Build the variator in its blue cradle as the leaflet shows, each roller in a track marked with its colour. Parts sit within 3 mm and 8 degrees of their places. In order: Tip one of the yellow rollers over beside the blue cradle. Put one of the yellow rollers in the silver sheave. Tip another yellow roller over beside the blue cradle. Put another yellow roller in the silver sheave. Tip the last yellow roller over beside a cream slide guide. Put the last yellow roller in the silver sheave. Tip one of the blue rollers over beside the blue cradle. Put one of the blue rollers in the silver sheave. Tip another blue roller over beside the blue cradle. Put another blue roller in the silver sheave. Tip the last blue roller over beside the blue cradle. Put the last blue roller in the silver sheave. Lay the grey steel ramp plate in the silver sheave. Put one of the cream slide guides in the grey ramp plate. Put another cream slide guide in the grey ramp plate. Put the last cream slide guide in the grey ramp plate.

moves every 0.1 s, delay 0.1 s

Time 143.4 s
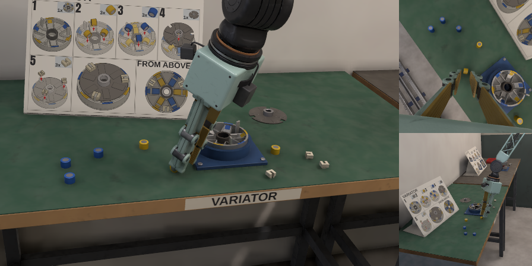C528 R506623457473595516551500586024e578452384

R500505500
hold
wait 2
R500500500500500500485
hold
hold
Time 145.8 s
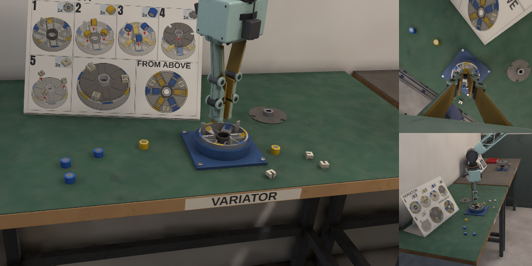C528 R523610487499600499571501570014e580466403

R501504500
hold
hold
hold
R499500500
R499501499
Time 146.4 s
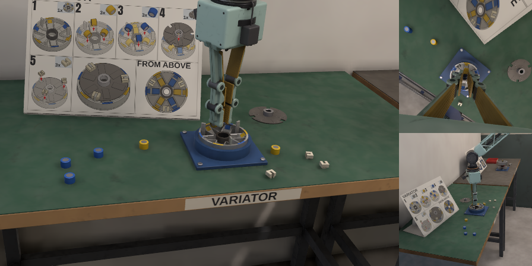C528 R524612487500600500571500570014e580467403

R499503499
R499505500
R500505500
R500505500
R500505500
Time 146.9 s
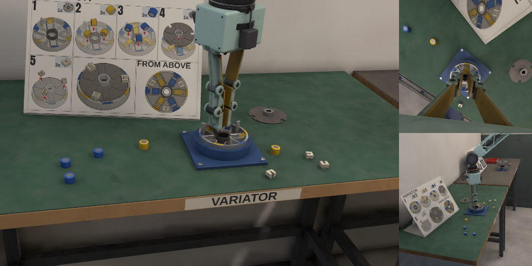C528 R523614487500600500571500570014e579468404

R500506500
R500506500
R500505500
R500504500
R500502500500500500510
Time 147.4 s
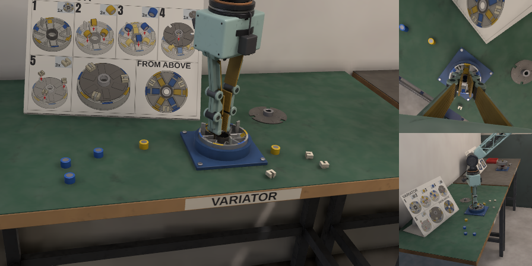C528 R523617487500600500571500570014e578469405

R500501500500500500505
hold
hold
hold
hold
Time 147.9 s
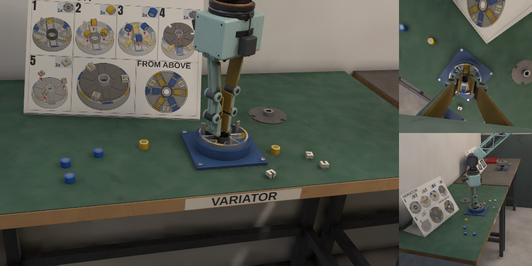C528 R523618487500600500571500570019e578469405

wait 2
R500489500
R500476500
R498460499501499500500
R492456498503497502506
R474474493509491507500
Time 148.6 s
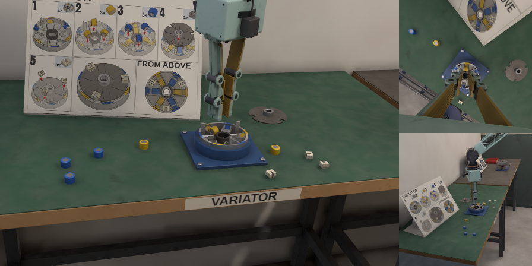C528 R522603487498600502570500572019e581462399

R456499489514483512512
R446519487513479513500
R445525489510478513505
R449528492505480511500
R456526494500482510500
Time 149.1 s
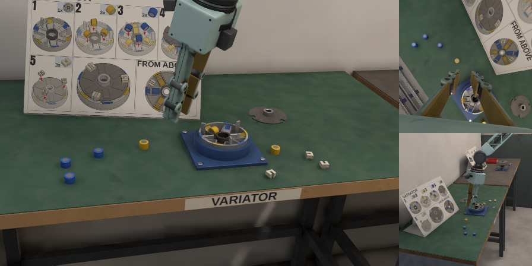C528 R498609482477596516544495590035e577459392

R469522496498486508500
R481517498499491506500
R491511498500495505500
R497508499
R500505500500499502500
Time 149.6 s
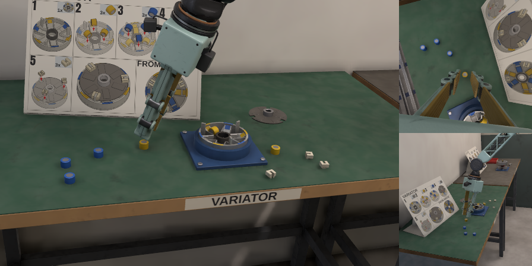C528 R486618481467594510527499596035e572467398

hold
hold
hold
R500513499500500500493
R501523499
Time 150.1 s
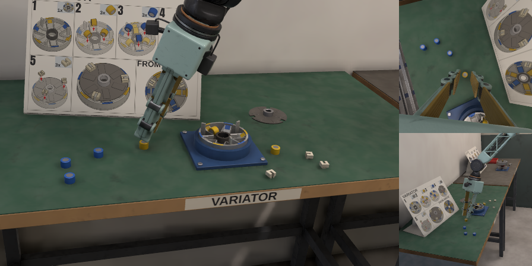C528 R486619480466593510527499596035e572467398

R500520500
R500506500
R500500499
hold
R500501500500500500481
